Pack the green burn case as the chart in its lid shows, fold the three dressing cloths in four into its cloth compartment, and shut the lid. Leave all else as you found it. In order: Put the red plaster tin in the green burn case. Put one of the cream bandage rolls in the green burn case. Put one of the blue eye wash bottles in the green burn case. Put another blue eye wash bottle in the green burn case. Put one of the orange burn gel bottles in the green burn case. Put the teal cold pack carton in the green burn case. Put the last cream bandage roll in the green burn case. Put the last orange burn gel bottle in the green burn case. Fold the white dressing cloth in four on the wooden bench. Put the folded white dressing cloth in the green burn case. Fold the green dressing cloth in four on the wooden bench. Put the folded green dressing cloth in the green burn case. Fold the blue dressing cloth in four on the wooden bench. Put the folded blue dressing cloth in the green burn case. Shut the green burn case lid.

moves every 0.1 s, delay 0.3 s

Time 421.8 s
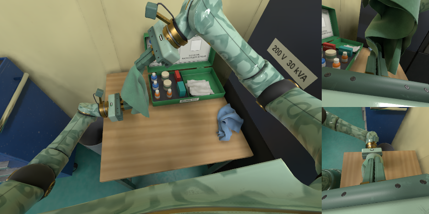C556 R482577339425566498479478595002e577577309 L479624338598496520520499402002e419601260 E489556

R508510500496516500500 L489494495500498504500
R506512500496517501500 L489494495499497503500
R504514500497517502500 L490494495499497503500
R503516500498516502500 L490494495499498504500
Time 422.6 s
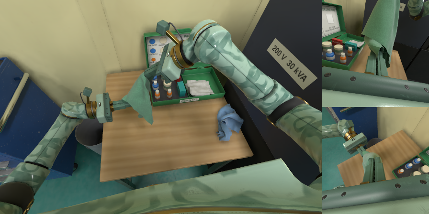C556 R488586340429566525525490596002e584584300 L471619334596507526526499404002e409602249 E489556

R502517499498517502500 L490494495499498504500
R502517499498516502500 L490494495499498504500
R503517499498516502500 L490494495500498503500
R503516499498515502500 L491495496500498503500
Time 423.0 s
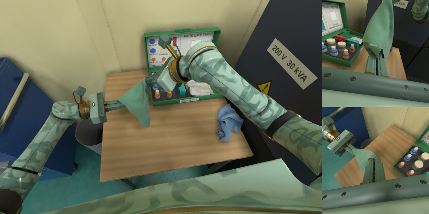C556 R489593340435565540548494588002e583592294 L466617332595513529529498404002e405601245 E489556

R502513499498513502500 L492496496499498503500
R501509499499509501500 L495496497
R501506499500506501500 L497497498500499501500
hold
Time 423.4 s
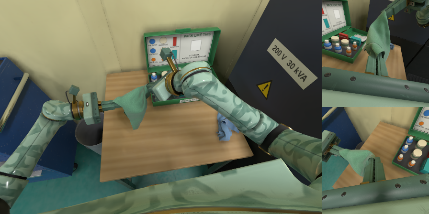C556 R490601339444565551566498575002e580598287 L462615331593518532532499405002e400600242 E489556

R501500499500501500500 L499500500
R500499500 L500500500
hold
hold
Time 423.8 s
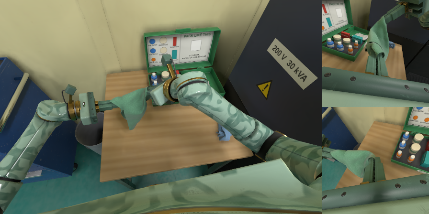C556 R490604339448564556573500568002e578601283 L461614330592521533534499406002e399599240 E489556

hold
hold
hold
hold
